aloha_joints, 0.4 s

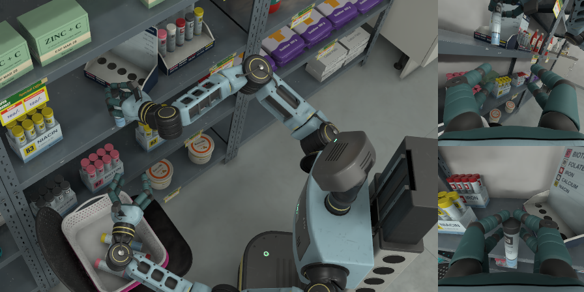R joints 118 33 -103 85 -138 89 -3, 672 -270 911, 76 -56 -32, -60 -80 -4, 4, tips 18 -9 130, 19 11 131, -19 19 133, -19 -17 133. L joints 56 2 -28 51 -64 70 -154, 596 -85 765, -2 -100 10, -96 5 26, 62, tips 18 39 131, 19 -39 131, -19 -39 131, -19 38 131. Torso joints 350. Camera 429 714 2256, -4 -53 -84, -99 -7 9
[0.976, 0.027, -0.484, 0.892, -1.124, 1.220, -2.686, 0.55, 0.018, 0.039, 0.131, 0.019, -0.039, 0.131, -0.019, -0.039, 0.131, -0.019, 0.038, 0.131, 2.055, 0.580, -1.790, 1.492, -2.416, 1.549, -0.056, 0.03, 0.018, -0.009, 0.130, 0.019, 0.011, 0.131, -0.019, 0.019, 0.133, -0.019, -0.017, 0.133, 0.350]

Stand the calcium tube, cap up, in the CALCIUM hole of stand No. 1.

[0.977, 0.029, -0.482, 0.890, -1.122, 1.225, -2.689, 0.56, 0.018, 0.039, 0.131, 0.019, -0.039, 0.131, -0.019, -0.039, 0.132, -0.019, 0.039, 0.131, 2.095, 0.549, -1.841, 1.275, -2.443, 1.716, -0.095, 0.03, 0.018, -0.009, 0.130, 0.019, 0.011, 0.131, -0.019, 0.012, 0.131, -0.019, -0.010, 0.130, 0.350]
